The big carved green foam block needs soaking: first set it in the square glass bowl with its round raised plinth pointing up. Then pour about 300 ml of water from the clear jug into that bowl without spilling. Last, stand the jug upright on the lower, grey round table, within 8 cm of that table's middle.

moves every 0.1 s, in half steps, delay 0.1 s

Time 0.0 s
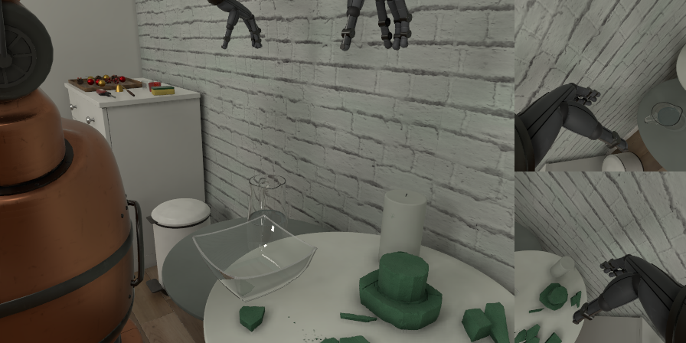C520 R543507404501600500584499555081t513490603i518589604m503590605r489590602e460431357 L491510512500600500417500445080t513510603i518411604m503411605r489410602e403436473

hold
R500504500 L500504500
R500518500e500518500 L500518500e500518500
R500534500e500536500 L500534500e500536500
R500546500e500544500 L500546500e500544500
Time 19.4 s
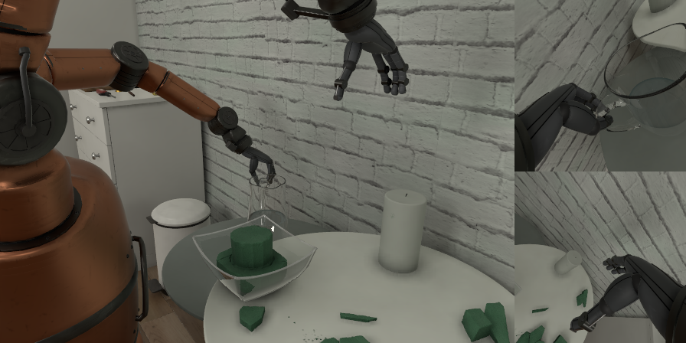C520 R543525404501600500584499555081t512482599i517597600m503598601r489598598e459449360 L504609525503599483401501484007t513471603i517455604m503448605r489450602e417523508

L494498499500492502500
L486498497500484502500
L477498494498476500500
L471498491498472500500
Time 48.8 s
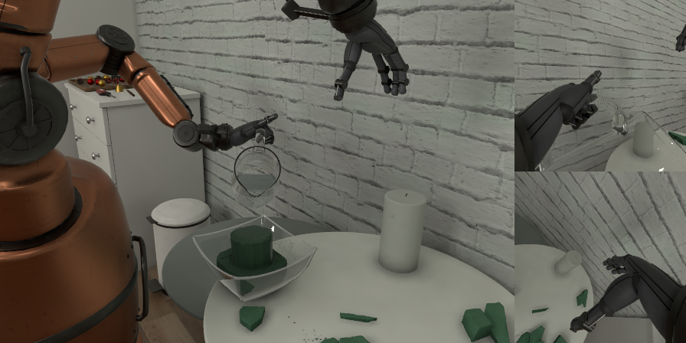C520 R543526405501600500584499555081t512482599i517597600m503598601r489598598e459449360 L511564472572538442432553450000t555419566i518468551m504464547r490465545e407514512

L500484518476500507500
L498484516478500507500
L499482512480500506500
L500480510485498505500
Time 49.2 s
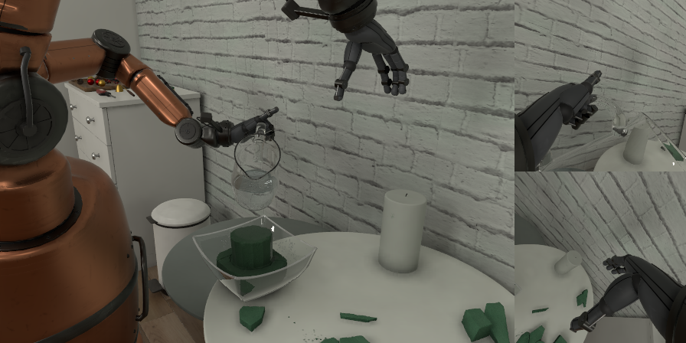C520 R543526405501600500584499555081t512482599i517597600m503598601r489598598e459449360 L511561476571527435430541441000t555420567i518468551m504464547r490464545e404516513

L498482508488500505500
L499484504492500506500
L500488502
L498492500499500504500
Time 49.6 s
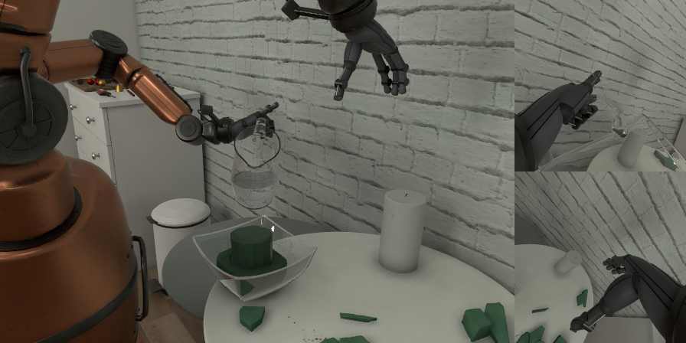C520 R543526405501600500584499555081t512482599i517597600m503598601r489598598e459449360 L511559477571522433430535437000t555420567i518468551m504464547r490464545e403516514

hold
hold
hold
hold
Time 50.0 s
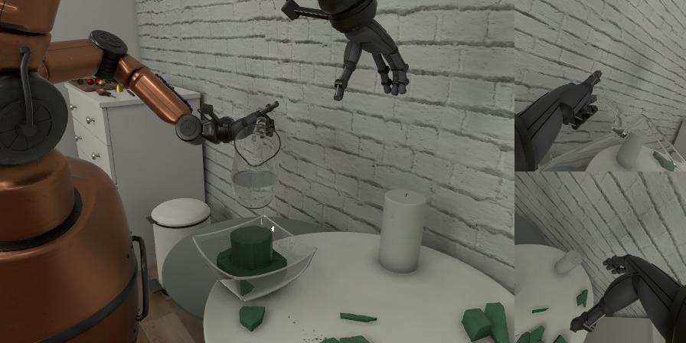C520 R543526405501600500584499555081t512482599i517597600m503598601r489598598e459449360 L511559477571522433431535437000t555420567i518469551m504464547r490464545e403516514

L498492500
hold
hold
hold
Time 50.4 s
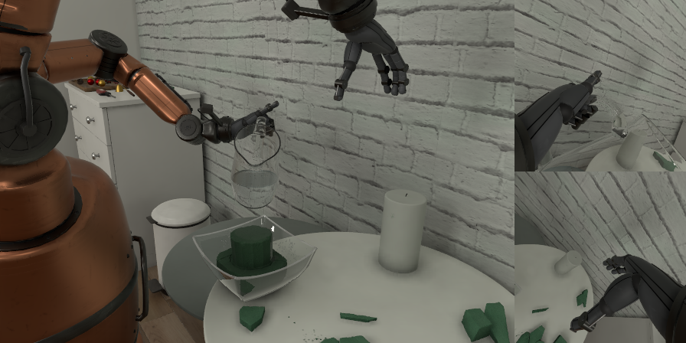C520 R543526405501600500584499555081t512482599i517597600m503598601r489598598e459449360 L511558477571522433431535437000t555420567i518469551m504464547r490464545e403516514

L495496503502502500500
L492502506503506495500
L488514518500508490500
L482526533494506490500
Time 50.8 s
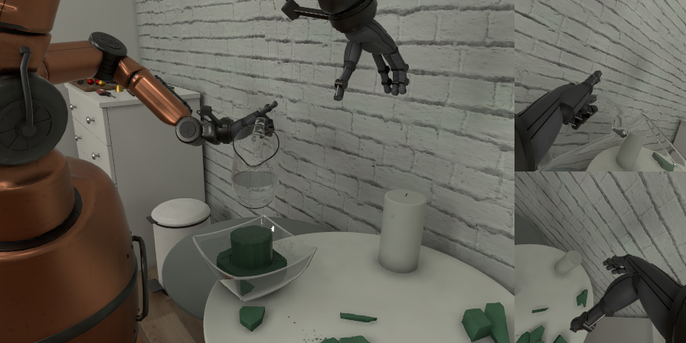C520 R543526405501600500584499555081t512482599i517597600m503598601r489598598e459449360 L510559478570519431431539439000t555420567i518469551m504464547r490464545e402521514

L480538551484502500500
L481546563473498508500
L484550566468494513500
L489552563468494513500
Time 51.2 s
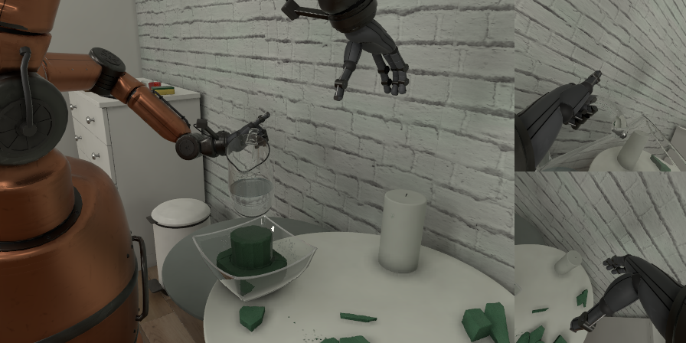C520 R543526405501600500584499555081t512482599i517597600m503598601r489598598e459449360 L506569490570507429431530434000t555420567i518469551m504464547r490464545e399530515

L490554557468496513500
L494556552468494515500r499498497
L498558545466494514500
L499562539466494514500
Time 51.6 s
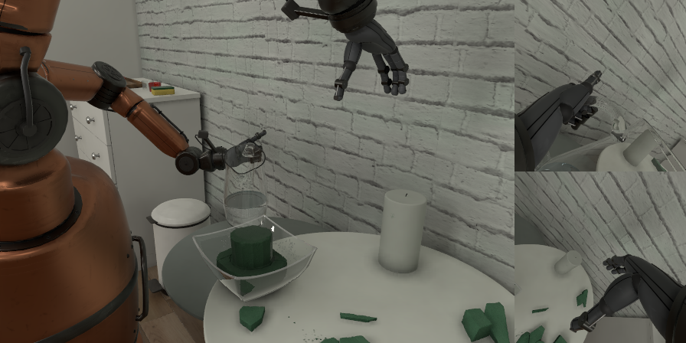C520 R543526405501600500584499555081t512482599i517597600m503598601r489598598e459449360 L505582503573495432432508427000t555420567i518470551m503465547r490464544e400539513

L500564533468494515500
L502562527468494513500
L501554521471496511500
L503544515474496512500
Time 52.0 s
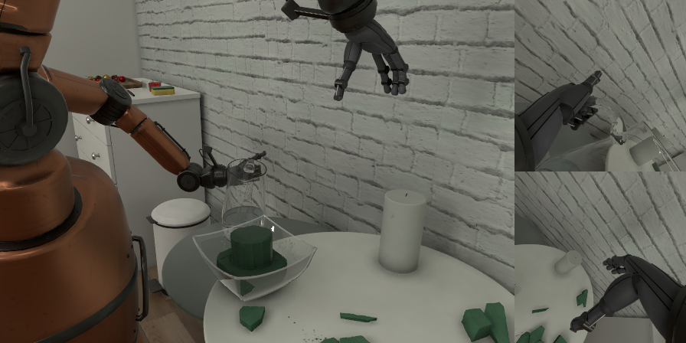C520 R543526405501600500584499555081t512482599i517597600m503598601r489598598e459449360 L505597510576485437435487425000t555420567i517470551m503465547r489464544e404549509

L502532511479496511500
L503520507486498509500
L501506502490498506500
L500498500m501496497
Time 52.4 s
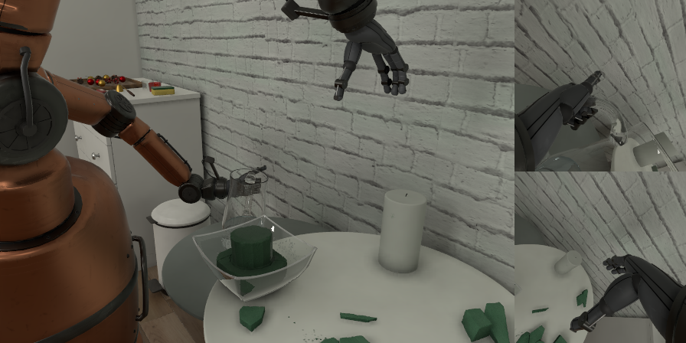C520 R543526405501600500584499555081t512482599i517597600m503598601r489598598e459449360 L506604512577481440437478426000t555420567i517470551m503465547r489464544e406554506

hold
hold
hold
hold
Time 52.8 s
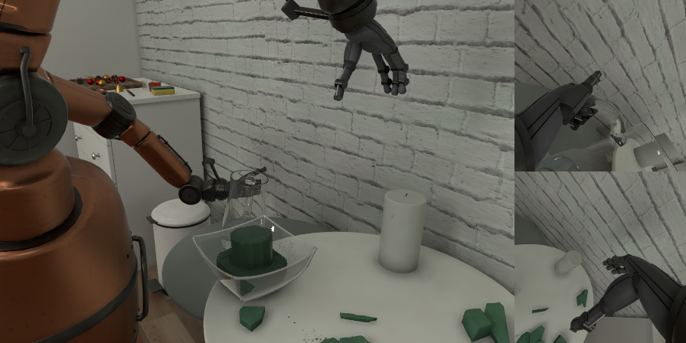C520 R543526405501600500584499555081t512482599i517597600m503598601r489598598e459449360 L505605512578480440437477426000t554420567i517471551m503465546r489464544e406554506

L502492500
hold
L502494500
hold
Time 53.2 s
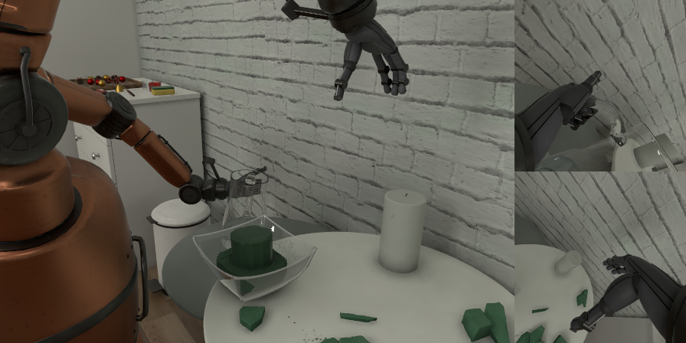C520 R543526405501600500584499555081t512482599i517597600m503598601r489598598e459449360 L506604512578480440437477426000t554420567i517471551m503465546r489464544e406554506

hold
L502496500493500503500
L503500503494500501500
L507504504493500496500
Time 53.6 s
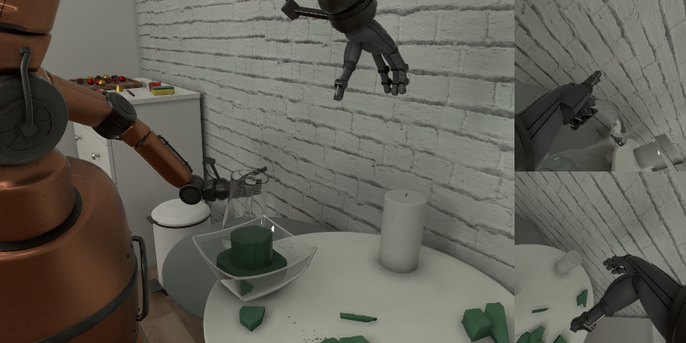C520 R543526405501600500584499555081t512482599i517597600m503598601r489598598e459449360 L506605513577479440437478426000t554420567i517471551m503465546r489464544e407555505

L509504504489500493500
L510506502491500494500
L507508504493500494500
L505514503492500498500
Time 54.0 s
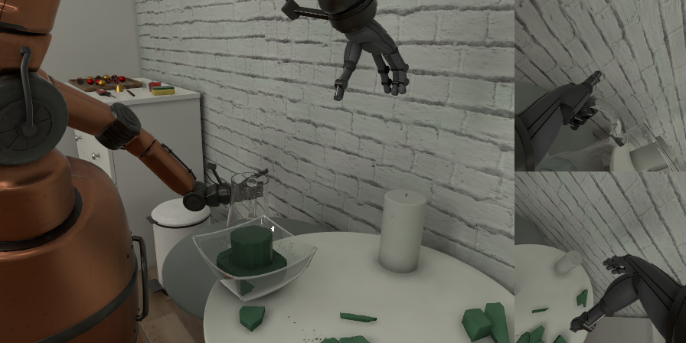C520 R543526405501600500584499555081t512482599i517597600m503598601r489598598e459449360 L508607513575472440435481427000t554420567i517471551m503465546r489464544e412563498

L504516501
L502514499
L500508500
hold
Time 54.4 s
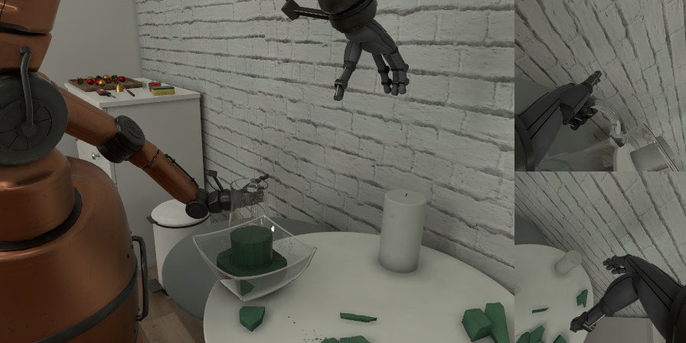C520 R543525405501600500584499555081t512482599i517597600m503598601r489598598e459449360 L508610514574470440434482427000t554420567i517471551m503465546r489464544e414567494

hold
L500504498
hold
L500508498497500497500i501498496m501497497
